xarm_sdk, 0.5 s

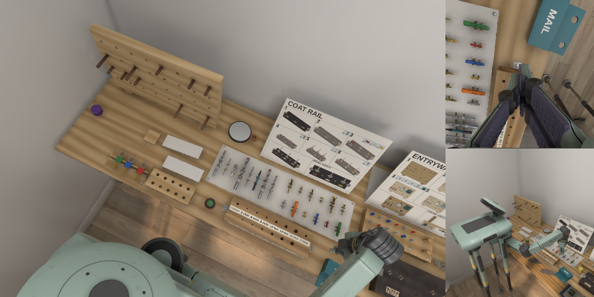R 507 -503 177, 0 -1 -100, -98 -22 0, 0. Base. Camera 278 -110 1100, 39 11 -92, 43 -90 7
arm.set_servo_cartesian([506.6, -503.2, 176.7, 179.9, -0.5, -77.4])
arm.set_gripper_position(0)
base.move(0.0, 0.0, 0.0)

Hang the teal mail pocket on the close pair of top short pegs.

arm.set_servo_cartesian([500.7, -509.7, 167.4, 182.1, 1.2, -85.6])
arm.set_gripper_position(315)
